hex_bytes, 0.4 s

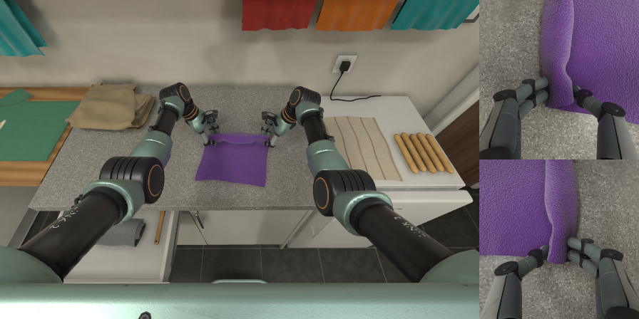R 101 652 531, -41 91 11, 3 -10 99, 24, tips 0 -20 144, 12 21 145, -12 20 146. L -100 651 537, 41 91 7, -4 9 -99, 32, tips 0 25 145, 12 -25 146, -12 -25 146. Base. Head 0 56. Camera 829, 0 83 55, 100 0 0

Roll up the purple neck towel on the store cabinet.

7FC8427FD7DF8037F2FFF8008257FD8007E27F78007E67F77FE7B680481C7FF80DEE58007A17EA80085C7ED8008587EC800800800800800
